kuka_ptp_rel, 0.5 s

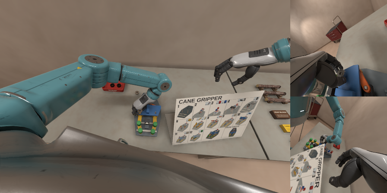R joints 86 57 -74 100 109 -70 -40, 464 -210 1112, 0 0 -100, 19 98 0, 44, tips 15 17 124, 24 76 125, 7 76 125. L joints 72 10 -103 75 92 -106 -151, 353 119 871, -6 5 -100, 74 -66 -8, 22, tips 15 -28 125, 24 -65 125, 6 -65 125. Torso joints 383. Base. Head 16 57. Camera 111 19 1425, 52 15 -84, 27 -96 0

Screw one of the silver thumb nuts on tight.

R: GRIP(43.6)
L: PTP_REL {A1 -1.18, A2 2.28, A3 3.58, A4 -1.51, A5 3.47, A6 1.31, A7 7.58}
L: GRIP(23.1)
L: SET_thumb({thumb_x -0.9, thumb_y 22.3, thumb_z 6.9})
L: SET_index({index_x 1.4, index_y -10.3, index_z 2.8})
L: SET_middle({middle_x 0.5, middle_y -11.2, middle_z 4.7})
